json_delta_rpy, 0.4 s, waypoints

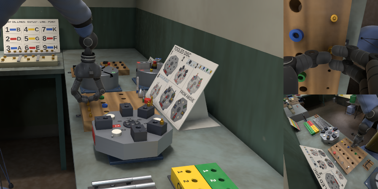R 457 -449 863, -3 2 -100, -92 39 4, 0, tips 0 -10 158, 15 10 160, -15 7 159. Camera -166 -1609 1356, 59 74 -33, 79 -61 3

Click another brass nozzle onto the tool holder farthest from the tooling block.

{"arm": {"position": {"x": -3.8, "y": -19.8, "z": 50.0}, "thumb": {"thumb_x": 0.0, "thumb_y": 2.2, "thumb_z": -1.0}, "index": {"index_x": 0.0, "index_y": -2.5, "index_z": -1.1}, "middle": {"middle_x": 0.0, "middle_y": -0.5, "middle_z": -0.1}}}
